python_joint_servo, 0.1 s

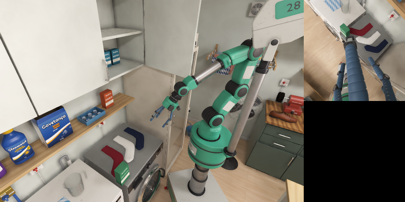R joints 0 -31 18 135 -2 25 -45, 486 -3 1370, 54 -1 -84, 61 -68 40, 105. Torso joints 291. Camera 719 856 2085, -19 -83 -52, -98 22 0
arm.servo_j([-0.001, -0.535, 0.316, 2.356, -0.031, 0.437, -0.792])
arm.gripper.move(0.105)
torso.move(0.291)

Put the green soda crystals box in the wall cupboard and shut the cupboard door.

arm.servo_j([0.000, -0.493, 0.400, 2.387, -0.016, 0.162, -0.824])
arm.gripper.move(0.112)
torso.move(0.285)
